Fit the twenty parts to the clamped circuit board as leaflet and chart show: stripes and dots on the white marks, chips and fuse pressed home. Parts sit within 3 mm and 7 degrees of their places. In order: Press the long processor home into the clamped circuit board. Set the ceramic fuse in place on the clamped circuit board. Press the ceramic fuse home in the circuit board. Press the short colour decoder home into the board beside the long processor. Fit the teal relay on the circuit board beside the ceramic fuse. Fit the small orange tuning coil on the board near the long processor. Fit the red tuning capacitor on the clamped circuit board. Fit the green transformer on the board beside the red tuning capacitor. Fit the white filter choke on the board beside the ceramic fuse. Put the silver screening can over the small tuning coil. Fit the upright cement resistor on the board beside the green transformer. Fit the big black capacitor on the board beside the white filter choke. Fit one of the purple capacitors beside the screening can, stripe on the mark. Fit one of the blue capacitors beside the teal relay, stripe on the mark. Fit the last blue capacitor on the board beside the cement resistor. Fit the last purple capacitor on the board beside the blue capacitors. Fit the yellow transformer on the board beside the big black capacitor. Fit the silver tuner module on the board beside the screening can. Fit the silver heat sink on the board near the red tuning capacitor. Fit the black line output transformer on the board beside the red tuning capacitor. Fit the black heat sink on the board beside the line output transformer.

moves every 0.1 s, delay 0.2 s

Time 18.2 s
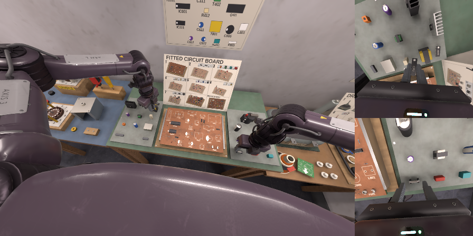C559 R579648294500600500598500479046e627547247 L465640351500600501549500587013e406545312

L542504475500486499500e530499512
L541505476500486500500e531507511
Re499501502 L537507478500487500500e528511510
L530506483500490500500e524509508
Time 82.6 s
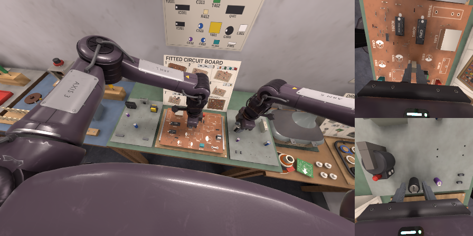C559 R585652327500600500485500401044e617549270 L517646327500600500515500599011e451545321

hold
L499499499500500500500
hold
hold
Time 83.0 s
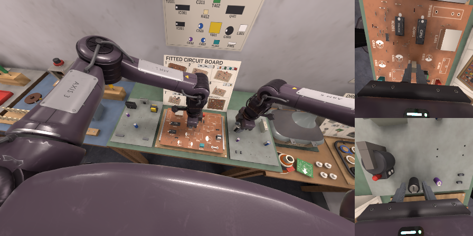C559 R585652327500600500485500401044e617549270 L517646327501600500515500599011e450545321

hold
R499499499500500500479 L499499499500500500510
R499499499
hold
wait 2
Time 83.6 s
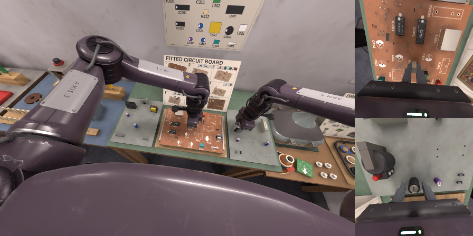C559 R585652327500600500485500401044e617549270 L517646327500600500515500599011e450545321

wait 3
R499499499500500500490
hold
hold
R499495499 L498496499
R499491499 L498493499
R497488499 L499489499
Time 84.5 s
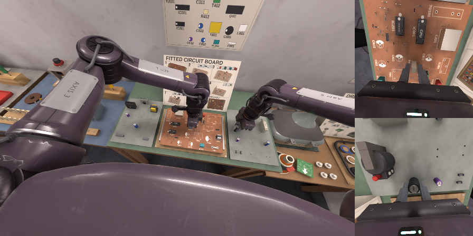C559 R585652327500600500485500401029e617549270 L517646327500600500515500599021e450545321

R495486498 L499487499
R490484495 L496486500
R484484493 L490486501500500500509
R480484491 L478489504
